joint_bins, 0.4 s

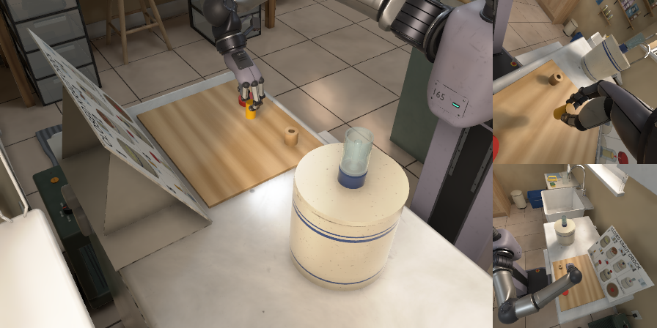R joints 122 69 60 93 -44 -78 -74, 451 -239 88, 0 0 -100, -1 100 0, 16, tips 13 24 104, 20 52 106, 5 52 105, -8 35 47. Torso joints 685. Base. Camera 875 481 684, -36 -64 -68, -86 51 -2

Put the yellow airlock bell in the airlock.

148 96 140 124 145 125 165 1 128 129 127 128 127 127 128 128 127 128 128 128 128 128 128 128
